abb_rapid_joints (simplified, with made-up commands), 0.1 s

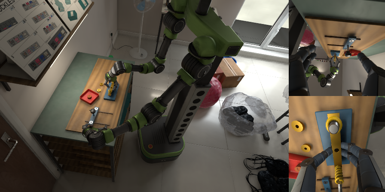R joints -19 5 107 -20 -79 -146, 525 -100 950, -2 3 -100, -96 27 3, 16, tips 0 -17 145, 12 16 146, -12 16 147. L joints 23 35 60 -123 85 -23, 645 282 1004, -22 -68 -70, 95 -30 0, 107, tips 0 63 145, 12 -61 146, -12 -61 147. Torso joints 714. Base. Camera 558 919 2082, -19 -62 -76, -98 17 11
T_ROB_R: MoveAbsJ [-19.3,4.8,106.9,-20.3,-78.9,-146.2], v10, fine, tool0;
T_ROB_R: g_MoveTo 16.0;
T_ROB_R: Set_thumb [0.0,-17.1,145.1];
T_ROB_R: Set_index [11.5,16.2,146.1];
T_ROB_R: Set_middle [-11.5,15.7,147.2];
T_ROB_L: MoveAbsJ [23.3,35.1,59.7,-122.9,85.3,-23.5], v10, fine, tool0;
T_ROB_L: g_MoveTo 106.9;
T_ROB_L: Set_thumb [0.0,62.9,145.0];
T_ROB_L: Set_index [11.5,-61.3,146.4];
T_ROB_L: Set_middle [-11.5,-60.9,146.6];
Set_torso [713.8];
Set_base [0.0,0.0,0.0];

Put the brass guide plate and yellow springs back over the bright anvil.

T_ROB_R: MoveAbsJ [-19.3,4.7,106.8,-20.4,-78.8,-146.1], v10, fine, tool0;
T_ROB_R: g_MoveTo 1.5;
T_ROB_R: Set_thumb [0.0,-7.1,141.1];
T_ROB_R: Set_index [11.5,8.2,142.6];
T_ROB_R: Set_middle [-11.5,5.7,143.2];
T_ROB_L: g_MoveTo 107.0;
T_ROB_L: Set_thumb [0.0,63.6,144.8];
T_ROB_L: Set_index [11.5,-61.0,146.4];
T_ROB_L: Set_middle [-11.5,-60.8,146.7];
Set_base [-0.1,-0.1,0.0];
